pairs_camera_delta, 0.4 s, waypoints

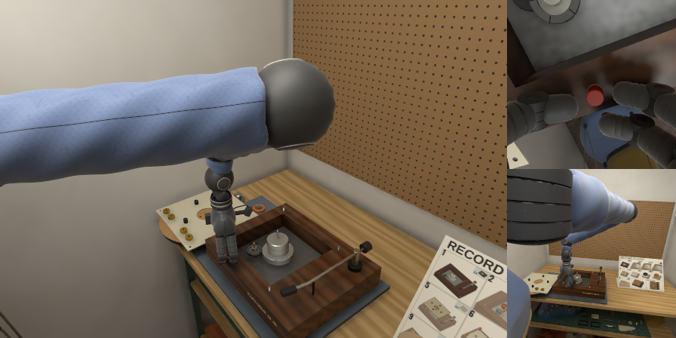R -81 255 1026, 3 88 47, 18 46 -87, 23, tips 0 -23 159, 15 27 161, -15 18 159. Base. Camera 796, -5 -88 -47

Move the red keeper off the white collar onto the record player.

position x=+0 y=-13 z=-7 rotation rx=-0.1 ry=+0.7 rz=-0.3 grip=+2 thumb thumb_x=+0 thumb_y=-2 thumb_z=+0 index index_x=+0 index_y=-3 index_z=-1 middle middle_x=+0 middle_y=+4 middle_z=+1 | base forward=+0 left=+0 turn_left=+0.0
